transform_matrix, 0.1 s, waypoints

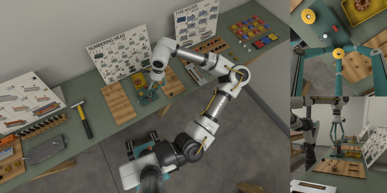R 451 -212 128, 0 0 -100, 51 -86 0, 24, tips 0 -18 199, 16 9 199, -16 10 199. Camera 143 -28 868, 34 -12 -93, -35 -94 0
matrix: 0.859 0.512 0.000 0.451 0.512 -0.859 0.005 -0.212 0.002 -0.004 -1.000 0.128; gripper: 0.024; thumb: 0.000 -0.018 0.199; index: 0.016 0.009 0.199; middle: -0.016 0.010 0.199

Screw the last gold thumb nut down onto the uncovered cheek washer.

matrix: 0.996 -0.090 0.002 0.451 -0.090 -0.996 0.005 -0.211 0.001 -0.005 -1.000 0.128; gripper: 0.009; thumb: 0.000 -0.010 0.197; index: 0.005 0.005 0.196; middle: -0.006 0.001 0.195
